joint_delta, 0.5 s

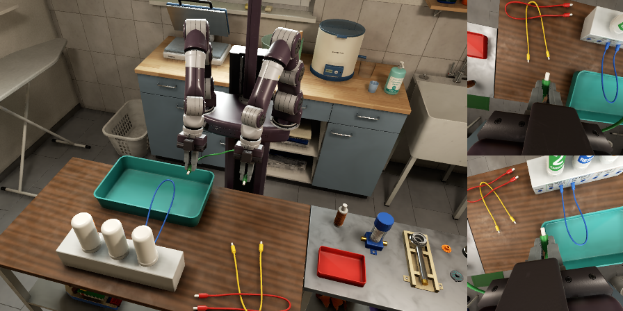R joints -15 4 25 105 -10 29 23, 457 -104 321, 31 0 -95, -1 -100 0, 14. L joints -15 17 3 115 -7 31 20, 456 98 321, 25 0 -97, 0 -100 0, 14. Torso joints 831. Base. Camera 1277 230 1148, -73 -16 -66, -24 97 3

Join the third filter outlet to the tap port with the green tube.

R507498500503507497487486 L491501499496488505517486 B500469500
